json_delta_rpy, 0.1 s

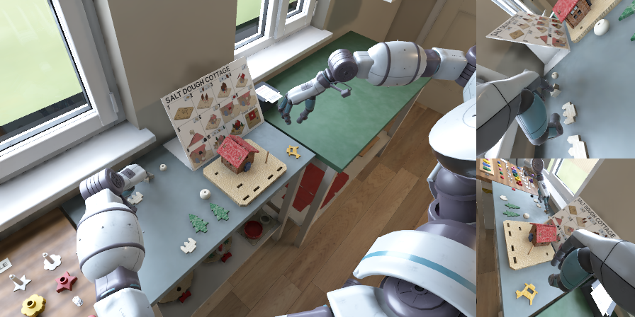R 641 -268 173, 1 1 -100, 70 71 2, 21, tips 21 37 153, 30 78 155, 6 79 154. L 881 311 31, 34 6 -94, -32 95 -6, 40, tips 23 -36 134, 30 -137 151, 9 -56 78. Base. Camera 226 533 926, 42 -50 -75, -72 -69 6

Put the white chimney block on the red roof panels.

{"right": {"grip": 0.17}, "left": {"grip": 0.33}}
